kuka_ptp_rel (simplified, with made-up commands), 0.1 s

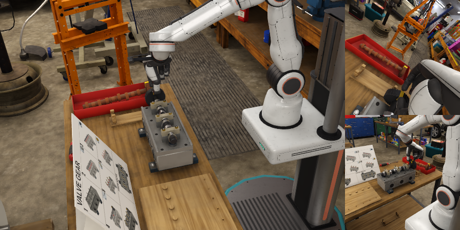R joints 5 6 110 -63 79 80, 541 -171 166, 0 0 -100, 1 -100 0, 8, tips 24 45 155, 25 88 157, 9 62 105, -14 57 94, -30 55 85. Torso joints 472. Base. Camera 758 1172 958, -17 -81 -56, -97 24 -5

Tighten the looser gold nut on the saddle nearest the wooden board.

GRIP(8.5)
